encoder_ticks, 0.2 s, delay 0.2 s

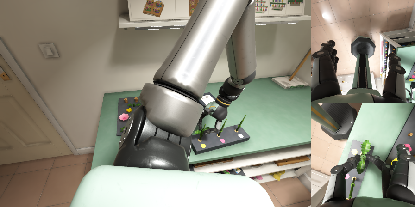R joints 27 141 -148 110 26 45 107, -139 -524 120, 33 22 -92, 67 -74 7, 11, tips 0 -15 145, 23 84 142, 0 14 147, -23 84 142. L joints 137 12 -114 98 -71 44 -96, 484 33 334, 0 0 -100, 0 -100 0, 126, tips 0 76 145, 23 -74 147, 0 -74 147, -23 -74 147. Torso joints 669. Base. Head -86 41. Camera 58 -87 644, 5 -75 -65, -100 -7 0
2361,3649,367,3305,2342,2559,3267,11,0,-15,145,23,84,142,0,14,147,-23,84,142,3609,2189,750,3168,1242,2545,951,126,0,76,145,23,-74,147,0,-74,147,-23,-74,147,669,0,0,2048,1071,2511

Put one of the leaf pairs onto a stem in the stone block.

2385,3649,369,3302,2314,2549,3255,0,0,-9,143,23,84,142,0,6,145,-23,84,142,3610,2189,749,3168,1242,2545,951,126,0,76,145,23,-74,147,0,-74,147,-23,-74,147,669,0,0,2048,1072,2511
